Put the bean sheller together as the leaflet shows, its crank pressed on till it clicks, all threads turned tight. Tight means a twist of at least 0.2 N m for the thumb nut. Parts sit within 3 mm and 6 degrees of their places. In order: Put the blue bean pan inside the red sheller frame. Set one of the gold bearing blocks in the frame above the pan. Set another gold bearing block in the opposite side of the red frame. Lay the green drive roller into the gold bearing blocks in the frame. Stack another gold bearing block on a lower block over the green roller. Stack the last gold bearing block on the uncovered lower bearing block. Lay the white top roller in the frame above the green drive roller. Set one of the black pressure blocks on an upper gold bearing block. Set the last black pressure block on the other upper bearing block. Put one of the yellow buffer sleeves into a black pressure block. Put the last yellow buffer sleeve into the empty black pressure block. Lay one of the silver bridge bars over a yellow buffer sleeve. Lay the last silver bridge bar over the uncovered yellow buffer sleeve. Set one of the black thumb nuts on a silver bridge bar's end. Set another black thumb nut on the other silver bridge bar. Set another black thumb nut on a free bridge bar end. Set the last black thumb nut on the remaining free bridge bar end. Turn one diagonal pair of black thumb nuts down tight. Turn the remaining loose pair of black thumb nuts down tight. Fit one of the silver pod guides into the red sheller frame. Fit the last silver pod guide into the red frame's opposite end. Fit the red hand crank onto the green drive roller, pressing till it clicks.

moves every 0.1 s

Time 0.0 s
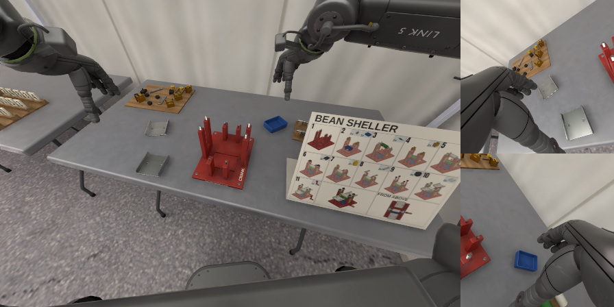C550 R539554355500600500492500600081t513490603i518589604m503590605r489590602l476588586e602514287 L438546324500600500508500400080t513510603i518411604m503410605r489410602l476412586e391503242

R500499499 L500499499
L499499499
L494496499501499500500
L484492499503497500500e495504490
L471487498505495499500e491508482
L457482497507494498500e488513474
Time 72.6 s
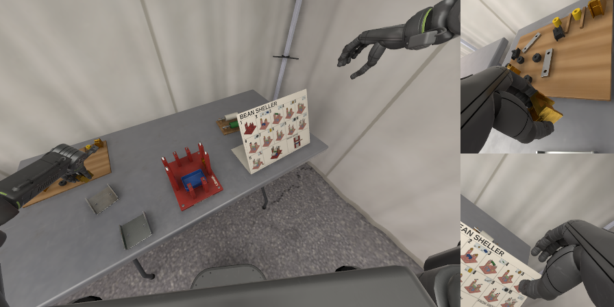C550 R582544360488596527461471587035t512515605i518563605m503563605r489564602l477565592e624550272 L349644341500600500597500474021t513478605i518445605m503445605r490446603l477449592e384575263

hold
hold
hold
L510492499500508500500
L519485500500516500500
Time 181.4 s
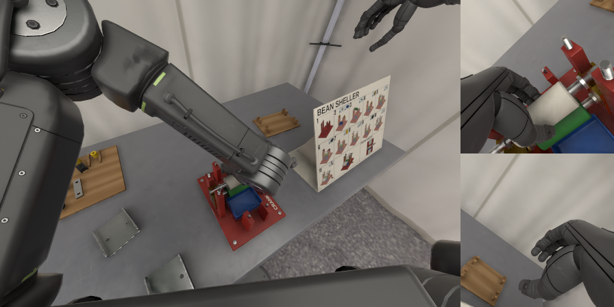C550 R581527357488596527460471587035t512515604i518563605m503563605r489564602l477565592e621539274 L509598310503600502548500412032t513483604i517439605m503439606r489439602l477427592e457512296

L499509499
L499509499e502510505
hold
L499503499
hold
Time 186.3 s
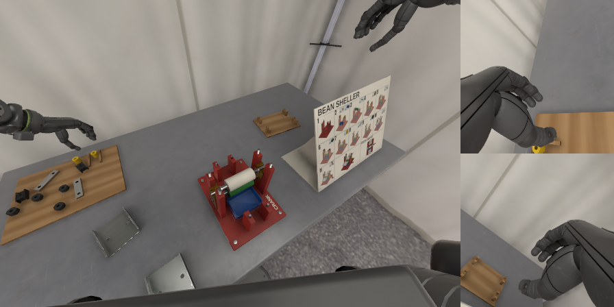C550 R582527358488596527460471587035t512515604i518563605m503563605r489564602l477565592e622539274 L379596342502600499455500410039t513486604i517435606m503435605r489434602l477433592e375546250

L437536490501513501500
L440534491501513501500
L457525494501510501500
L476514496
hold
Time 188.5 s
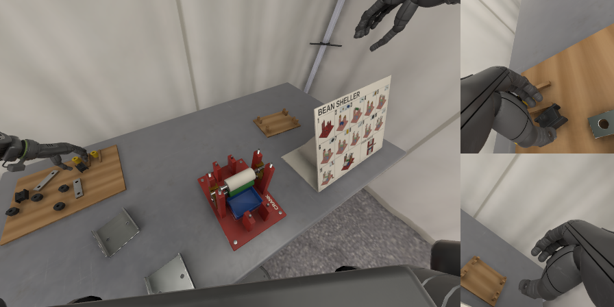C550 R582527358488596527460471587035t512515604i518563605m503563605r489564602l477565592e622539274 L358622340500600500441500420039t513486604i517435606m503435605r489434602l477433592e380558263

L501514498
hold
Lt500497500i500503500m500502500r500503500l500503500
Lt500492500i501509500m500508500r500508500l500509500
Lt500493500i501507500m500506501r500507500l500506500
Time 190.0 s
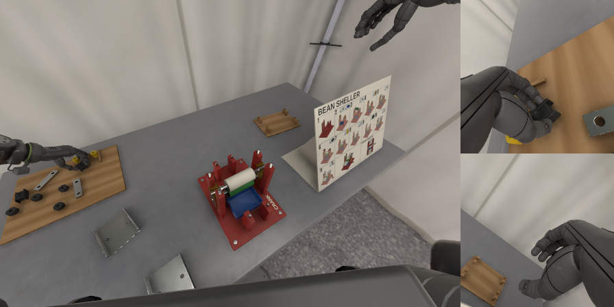C550 R582527358488596527460471587035t512515604i518563605m503563605r489564602l477565592e622539274 L358623340500600500441500420021t513476603i517442605m503442605r490444602l476445592e380559263

L501459499
L501457499
L501468499
L500482499
hold
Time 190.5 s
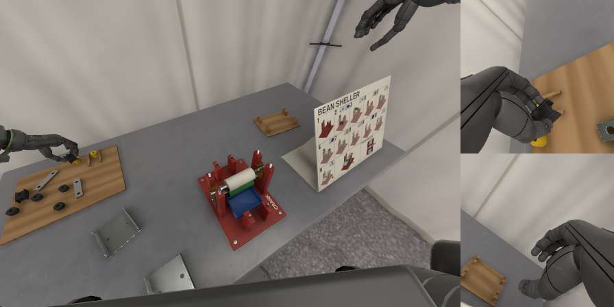C550 R582527358488596527460471587035t512515604i518563605m503563605r489564602l477565592e622539274 L358611340500600500441500420021t513476603i517442605m503442605r490444602l476445592e378554260

L500497499
hold
hold
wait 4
R501497499 L501497498
R501491499e500491501 L501491498e500491501
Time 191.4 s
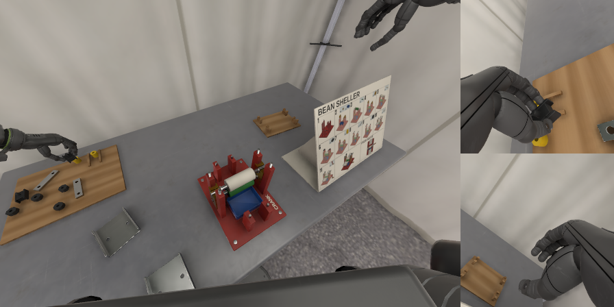C550 R582527358488596527460471587035t512515604i518563605m503563605r489564602l477565592e622539274 L358609340500600500441500420021t513476603i517442605m503442605r490444602l476445592e378553260

R500482499e500481500 L500481498e501481502
R500472498e500472501 L500472499e501472502
R500467498e499468502 L501466499e501468502
R501465498e498467503 L501464499e501468501
R501467499e498469502 L501467499e501470501
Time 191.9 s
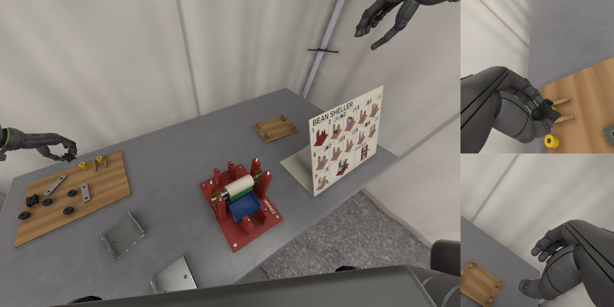C550 R582526357488596527460471587035t512515604i518563605m503563605r489564602l477565592e622540274 L358609340500600500441500420021t513476603i517442605m503442605r490444602l476445592e378554260

R501474499e499474501 L501474499e501475502
R500483499e501481499 L501483499t500488497m501503499r499501500e501481503
R500492499
L500497499
hold
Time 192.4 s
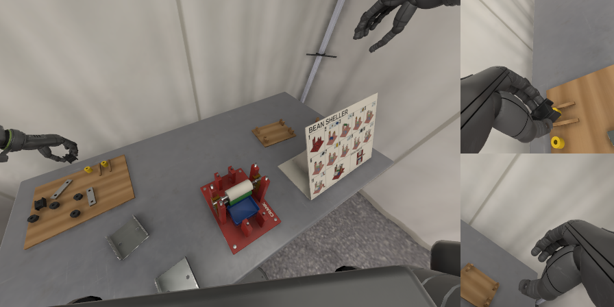C550 R582527357488596527459471587035t512515604i518563605m503563605r489564602l477565592e622539274 L358610340500600500441500420021t513476604i517442605m504442605r489444602l476445592e378553260

hold
hold
L524496496500502500500
L547494494500504500500
L568492491500506500500
L575491490500506500500
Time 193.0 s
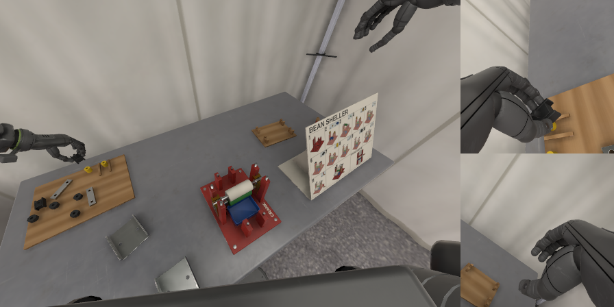C550 R582527357488596527459471587035t512515604i518563605m503563605r489564602l477565592e622539274 L368609339499600500438499422021t513476604i517442605m504442605r489444602l476445592e376552253

L577491490500506499500
L578491491500506499500
Re499499501 L577492490500507499500e498495493
L578491490500507499500r501502499
L577491490500507499500
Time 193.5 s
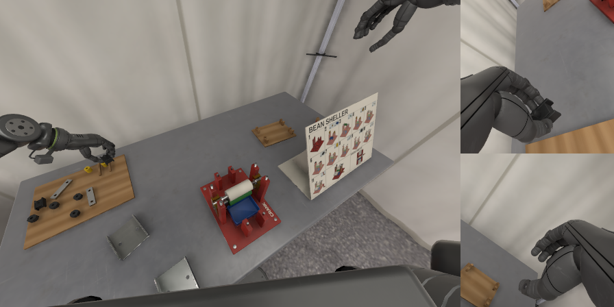C550 R582527358488596527460471587035t512515604i518563605m503563605r489564602l477565592e622539274 L395607335499600500432499426021t513476604i517442605m504442605r489444602l476445592e374550247

L577491490500507499500
L577492490500507499500
L577492490500507499500e506492521
L577492490500506499500
L577492490500506499500
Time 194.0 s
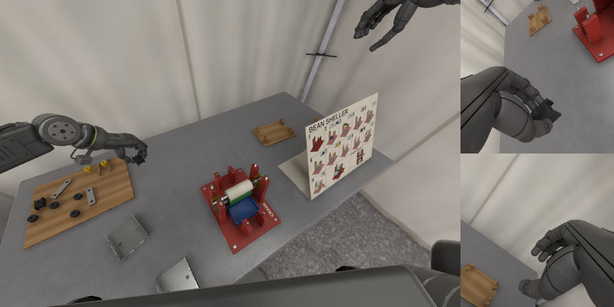C550 R582527358488596527460471587035t512515604i518563605m503563605r489564602l477565592e622539274 L429603331499600500425499434021t513476604i517442605m504442605r490444602l476445592e376548253

L577492490500506499500
L577492490500507499500e518487541
L576492490500507499500
L576492490500507499500
L576492490500507499500
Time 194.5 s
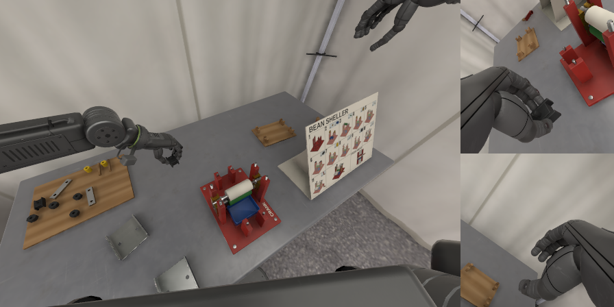C550 R582527358488596527460471587035t512515604i518563605m503563605r489564602l477565592e622539274 L459600328499600499420499440021t513476604i517442605m504442605r490444602l476445592e383543269

L576492490500507499500
L575492490500506499500r500501500e541488549
L575492490500506499500e547487548
L576492490501506499500e552487546
L576492490501507499500e557490543
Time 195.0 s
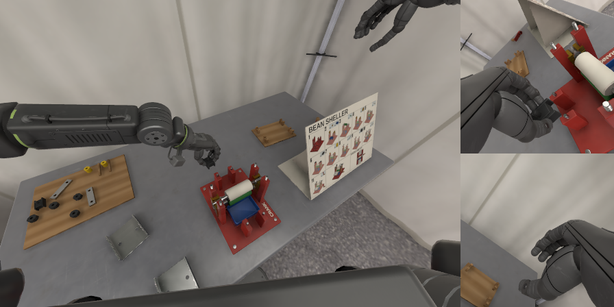C550 R582527357488596527460471587035t512515604i518563605m503563605r489564602l477565592e622539274 L486598324500600499415499447021t513476604i517442605m504442605r490444602l476445592e400538288

L576492491501507499500e559492539
L575492491500506499500e563494535
L575493491500506499500e564495530
L571497491500506499500
L554511492
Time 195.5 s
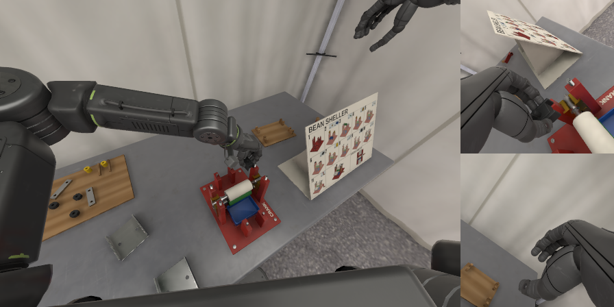C550 R582527357488596527460471587035t512515604i518563605m503563605r489564602l477565592e621539274 L519595320500600499410499456021t513475604i517442605m504442605r490444602l476445592e425535302

L534524495500503499500
L515525497
hold
L500506499
hold
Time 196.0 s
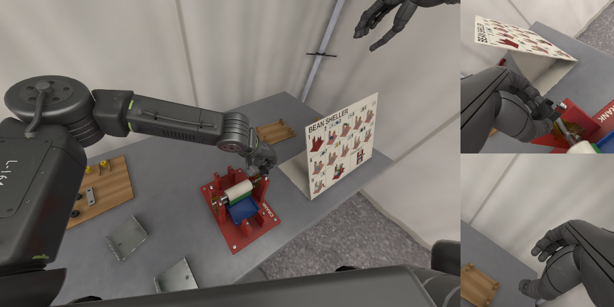C550 R581527357488596527460471587035t512515604i518563605m503563605r489564602l477565592e621539274 L528602319500600499409500458021t513475604i517442605m504442605r490444602l476445592e433540305

hold
hold
hold
hold
L497499499
hold
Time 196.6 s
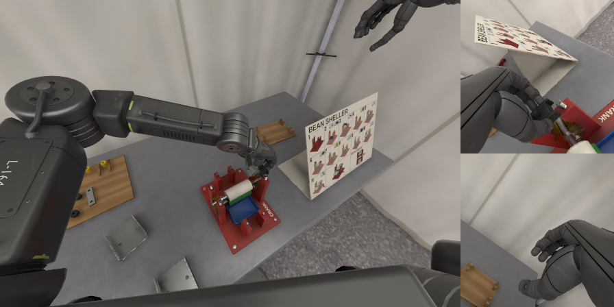C550 R581527357488596527460471587035t512515604i518563605m503563605r489564602l477565592e621539274 L528602319501600499409500458021t513475604i517442605m504442605r490444602l476445592e433540305

hold
hold
L499500499
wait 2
L499499499501499500500
hold
L500499499501499499500
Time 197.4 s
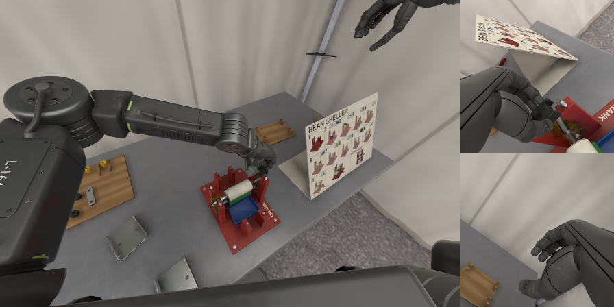C550 R581527357488596527460471587035t512515604i518563605m503563605r489564602l477565592e621539274 L527602319500600499409500458021t513475604i517442605m504442605r490444602l476445592e433540305

L500500499
L500504499
L499508499
L499512499
L499515499
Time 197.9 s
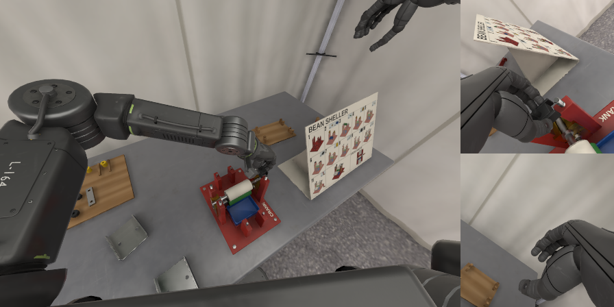C550 R581527357488596527460471587035t512515604i518563605m503563605r489564602l477565592e621539274 L527604319501600500410501457021t513476604i517442605m504442605r490444602l476445592e433542305

L499521499t501487496e503511502
L499526500
L500524500
L500518500
L500510500
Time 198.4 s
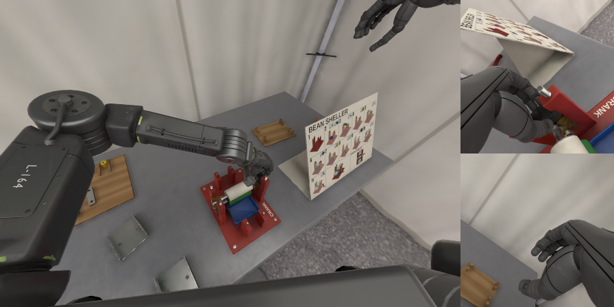C550 R582527358488596527460471587035t512515604i518563605m503563605r489564602l477565592e621539274 L527612319501600499410501457021t514476604i517443605m504443605r490444602l476445592e434547306

hold
hold
hold
Lt500490497i500504499m500501500
Lt500496499i500501500r500501500
Lt500501500i500499500m500499500r500499500l500499500
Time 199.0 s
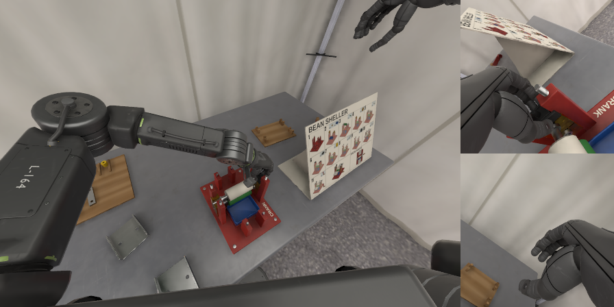C550 R582527358488596527460471587035t512515604i518563605m503563605r489564602l477565592e622539274 L528613320501600500410501457021t514477604i517443605m504443605r490444602l476445592e434547306

Lt500501500i500498500r500498500l500498500
Lt500501500i500498500m500497500r500497500l500497500
Lt500501500i500497500m500497500r500497500l500497500
Lt500503500i500497500m500496500r500496500l500496500
Lm500498500
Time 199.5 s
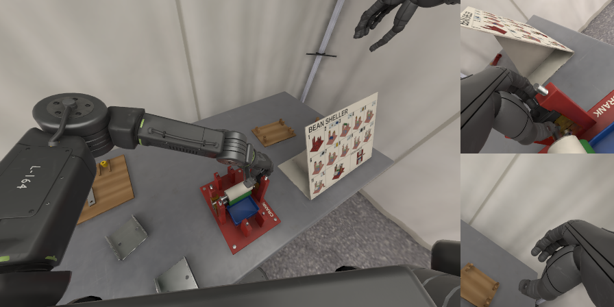C550 R581527357488596527460471587035t512515604i518563605m503563605r489564602l477565592e621539274 L527614319501600500410501457028t514480604i517439605m504440605r490440602l476441592e434548306

hold
Lt499502500i500499500m500499500r500497500l500495500
L499496498t499502500r500498500
L499480498
L498462499i500499500m499499500
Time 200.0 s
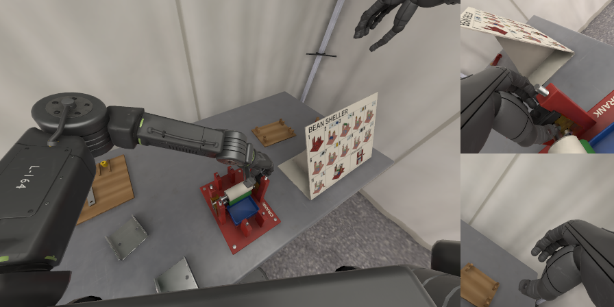C550 R581527357488596527460471587035t512515604i518563605m503563605r489564602l477565592e621539274 L527612319501600500410501457033t513483604i517438605m504438605r490437602l476436592e433547306

L493448500500499500500m499499501e492466494
L485446500500498500500l501499500e483463490
L465459501500496500500
L446476504500494500500
L431490505500493500500t500501501
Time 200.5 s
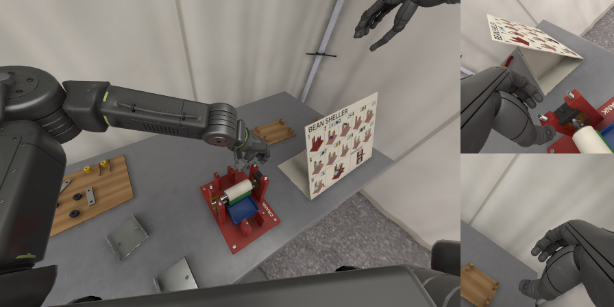C550 R581527357488596527460471587035t512515604i518563605m503563605r489564602l477565592e621539274 L519595320501600500411501454034t513484604i517437605m503437606r490437602l477434592e424535302

L425497506500492500500
L423500506500491501500e438502464
L423500506500491501500e440503459
L423501506500491501500e444504455
L422500506500491501500e448507452
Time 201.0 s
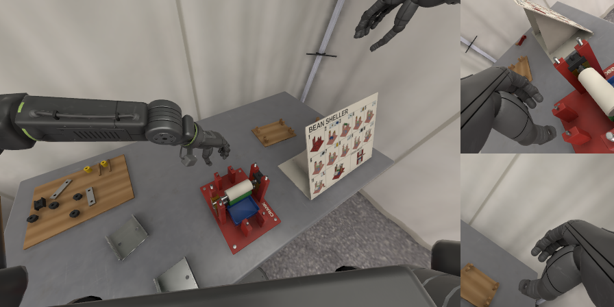C550 R582527357488596527460471587035t512515604i518563605m503563605r489564602l477565592e622539274 L490594323501600501417502444035t513485605i517437605m503437606r490437602l477434592e399536287

L422501506499491501500e453509450
L422501506499491501500e457511448
L422503506499491501500e463512448
L422504506500491501500t500502500i500498501m500498500r500498500l500498500
L422506506500491501500
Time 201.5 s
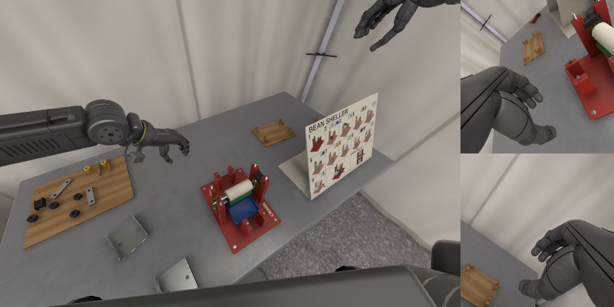C550 R582527357488596527460471587035t512515604i518563605m503563605r489564602l477565592e622539274 L459594327501600500425501434036t513485605i517436605m503437606r490436602l477434592e382540267

L423509506500491501500i500498500r500498500
L423513506500491501500
L424516506500491501500
R500499499 L425519506500491501500
L426521505500490501500
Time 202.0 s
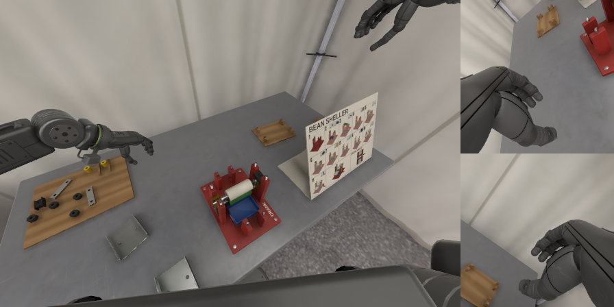C550 R582527358488596527460471587035t512515604i518563605m503563605r489564602l477565592e622539274 L429599330501600501433501426039t513486605i518435605m503435606r490435602l477433592e375547250

L427523505500490501500e496508479
L427524505500491501500e497505484
L428524506500491501500
L428524506500491501500
L428524506500491501500
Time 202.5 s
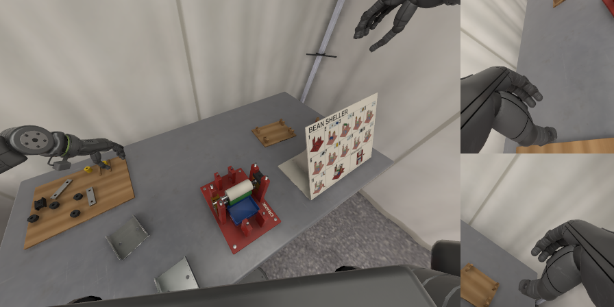C550 R582527358488596527460471587035t512515604i518563605m503563605r489564602l477565592e622539274 L401609333501600500443501418039t513486605i518435605m503435606r490435602l477433592e373551243

L428524506500491501500
L428524506501491501500
L428524506501491501500
L428523506501491501500
L432522506500491501500
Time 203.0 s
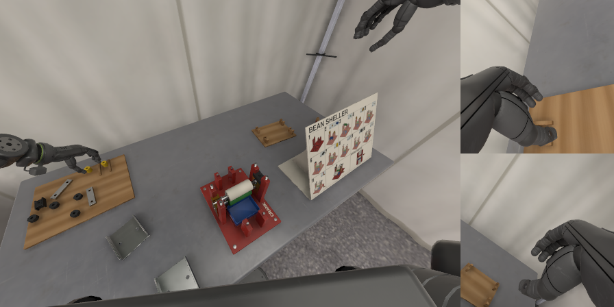C550 R582527358488596527460471587035t512515604i518563605m503563605r489564602l477565592e622539274 L372619336501600500454501411039t513486605i518435605m503435606r490435602l477433592e374554247

L451516504e506507525
L473509502
hold
hold
hold
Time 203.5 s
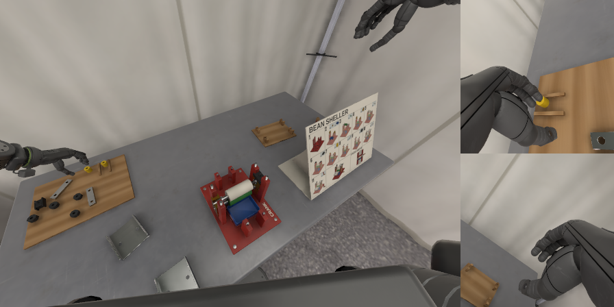C550 R582527357488596527460471587035t512515604i518563605m503563605r489564602l477565592e622539274 L359623337500600500459500409039t513486605i518435605m503435606r490435602l477433592e376555253

hold
hold
hold
L502499500
hold
hold
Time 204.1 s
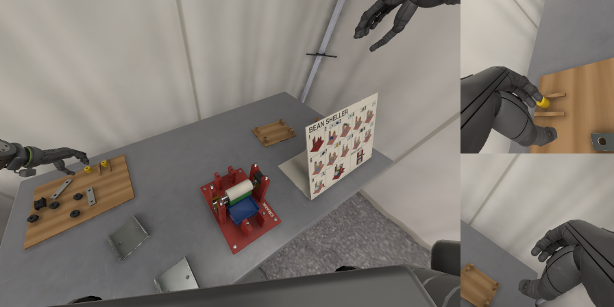C550 R582527358488596527460471587035t512515604i518563605m503563605r489564602l477565592e622539274 L359623337500600500459500409039t513486605i518435605m503435606r490435602l477433592e376555253

hold
hold
B498501499
B490503496
B479506492
B468509488
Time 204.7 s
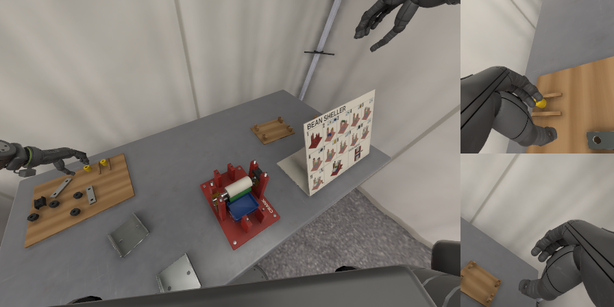C550 R582528357488596526459471587035t512515604i518563605m503563605r489564602l477565592e622539272 L360623336500600500459500409039t513486605i518435605m503435606r490435602l477433592e375555251

B458512484
B449515481
B442518478
B438520476
L500500499 B434521475
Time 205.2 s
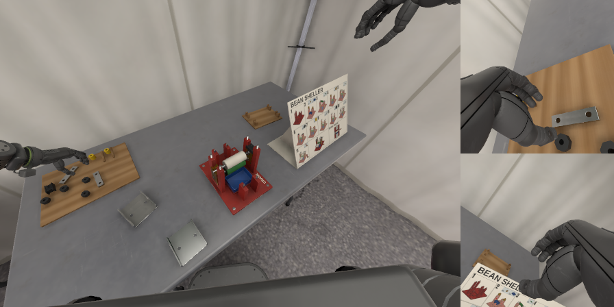C550 R582527357488596527460471587035t512515604i518563605m503563605r489564602l477565592e622539278 L360623337500600500459500409039t513486605i518435605m503435606r490435602l477433592e376555255

B433521474
B433521474
B436520475
B439519477
B446517479
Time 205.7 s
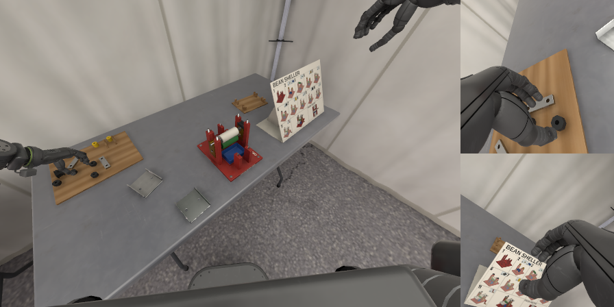C550 R582527358488596527460471587035t512515604i518563605m503563605r489564602l477565592e622539278 L360623338500600500459500409039t513486605i518435605m503435606r490435602l477433592e376555256

B453514482
B463511486
B473508490
B484505494
B494503497
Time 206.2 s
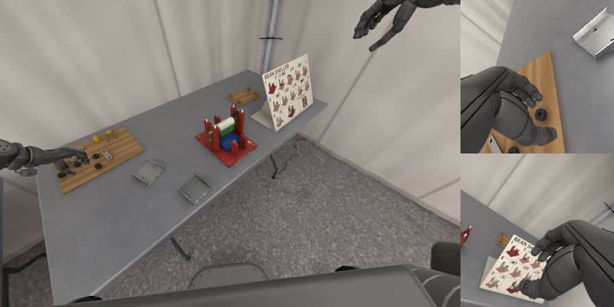C549 R582527358488596527460470587035t512515604i518563605m503563605r489564602l477565592e622539276 L360623338500600501459500409039t513486605i518435605m503435606r490435602l477433592e376555255

B498508496
B498519492
B495532486
B492543482
B490552478
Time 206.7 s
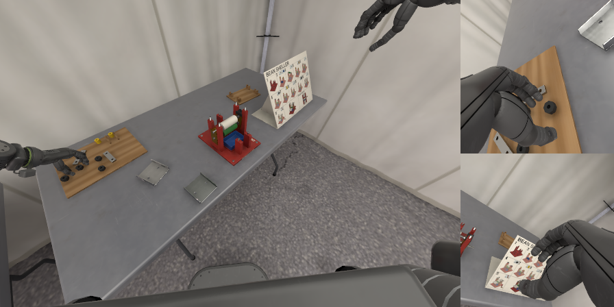C550 R581527357488596527459471587035t512515604i518563605m503563605r489564602l477565592e623539275 L359623337500600500459500409039t513486605i518435605m503435606r490435602l477433592e377555252

B490559476
B490564473
B489566472
B489567471
B489565473
